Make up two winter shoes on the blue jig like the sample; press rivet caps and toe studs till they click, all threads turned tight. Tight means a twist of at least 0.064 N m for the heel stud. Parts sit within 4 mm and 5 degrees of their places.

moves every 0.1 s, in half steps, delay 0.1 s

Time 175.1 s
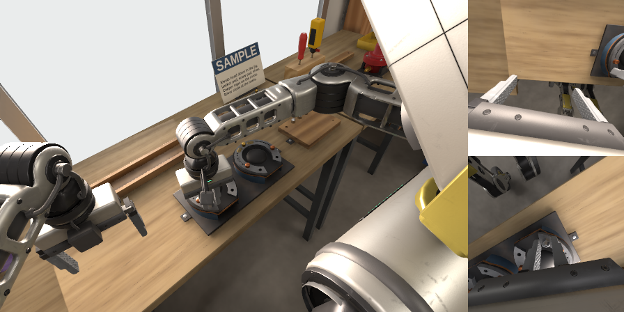C546 R479630336500600500413500450022e545570364 L439606298500600500584500554110e437565227

R500500500500392500500
R500500500500394500500
R500500500500394500500
R500500500500394500500
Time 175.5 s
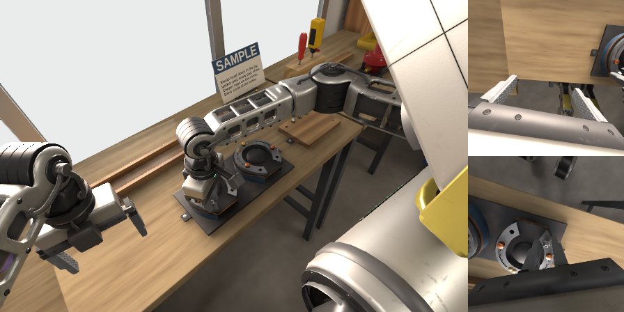C546 R479630336500600500476500403022e545570364 L439606298500600500584500554110e437565227

R500500500500394500500
R500500500500394500500
R500500500500394500500
R500500500500392500500
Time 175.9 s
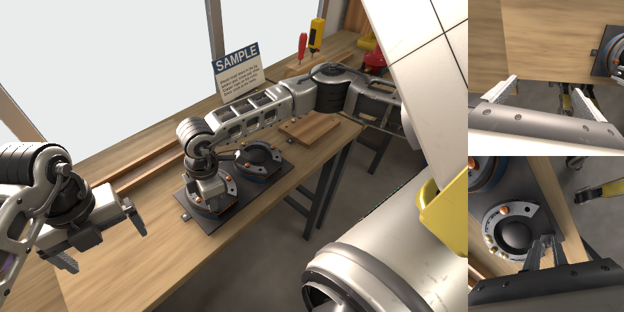C546 R479630336500600500553500415022e545570364 L439606298500600500584500554110e437565227

R500500500500392500500
R500500500500394500500
R500500500500394500500
R500500500500394500500
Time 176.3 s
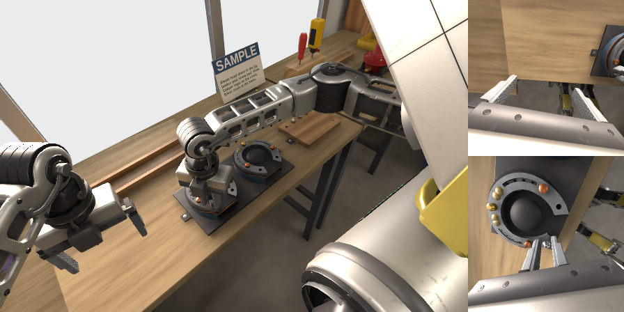C546 R479630336500600500598500480022e545570364 L439606298500600500584500554110e437565227

R500500500500394500500
R500500500500394500500
R500500500500394500500
R500500500500394500500
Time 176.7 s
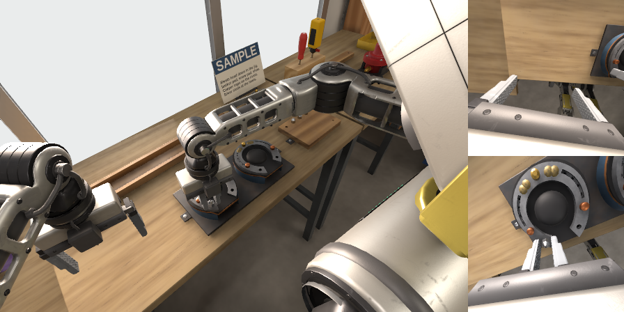C546 R479630336500600500582500557022e545570364 L439606298500600500584500554110e437565227

R500500500500400500500
R500500500500438500500
R500500500500478500500
hold
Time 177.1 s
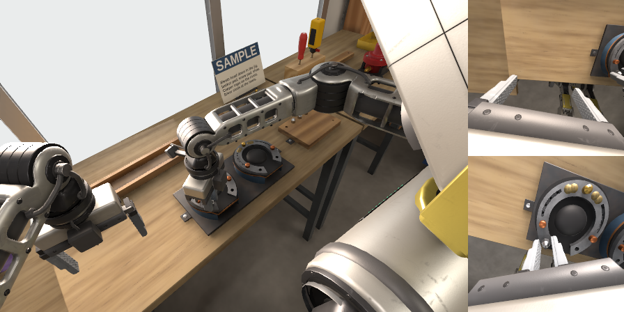C546 R479630336500600500530501596022e545570364 L439606298500600500584500554110e437565227

hold
R500500500500500500478
hold
hold
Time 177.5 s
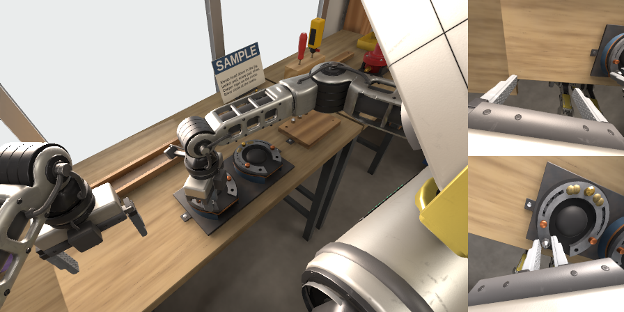C546 R479630336500600499528501596013e545570364 L439606298500600500584500554110e437565227

hold
R500500500500508500500
R500500500500546500500
R500500500501586498500
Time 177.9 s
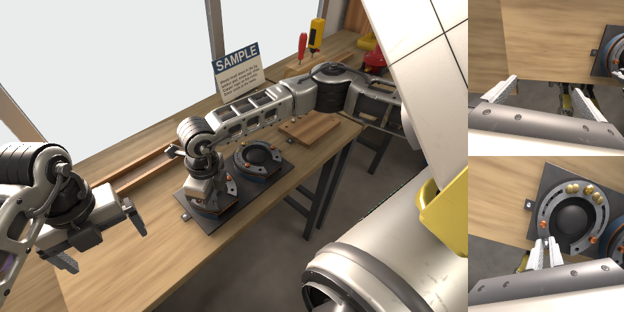C546 R479630336500600500534501594013e545570364 L439606298500600500584500554110e437565227

R500500500501602498500
R500500500500606500500
R500500500500606500500
R500500500500606500500
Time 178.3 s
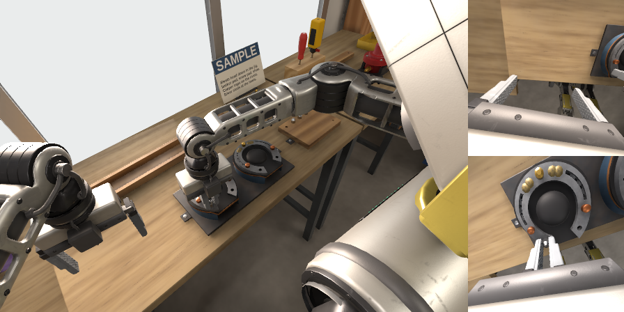C546 R479630336500600500590500544013e545570364 L439606298500600500584500554110e437565227

R500500500500606500500
R500500500500606500500
R500500500500608500500
R500500500500608500500
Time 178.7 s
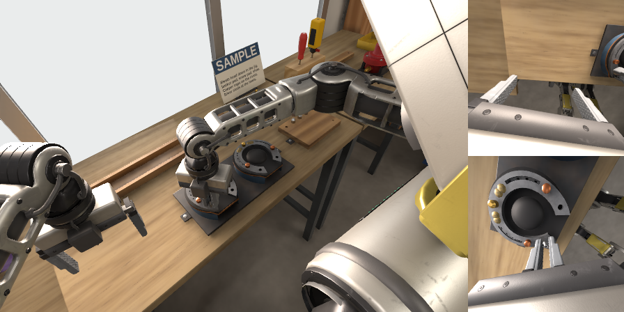C546 R479630336500600500594500466013e545570364 L439606298500600500584500554110e437565227

R500500500500606500500
R500500500500606500500
R500500500500606500500
R500500500500606500500
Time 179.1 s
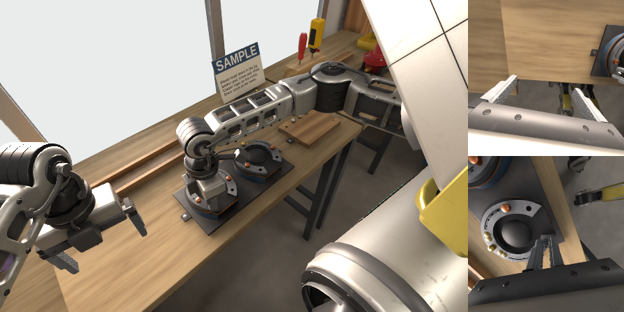C546 R479630336500600500540500408013e545570364 L439606298500600500584500554110e437565227

R500500500500606500500e502510501
R500500500500606500500
R500500500500608500500
R500500500500608500500
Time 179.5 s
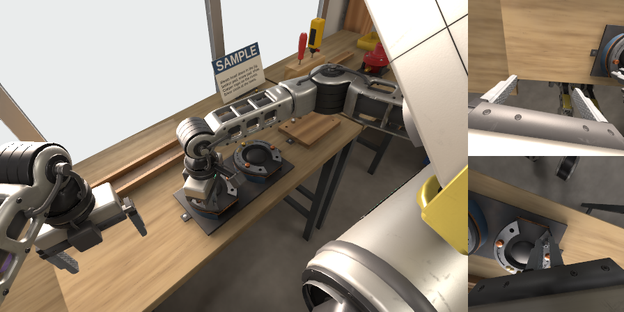C546 R479630336500600500462500407013e545571364 L439606298500600500584500554110e437564227

R500500500500606500500
R500500500500606500500
R500500500500606500500
R500500500500606500500
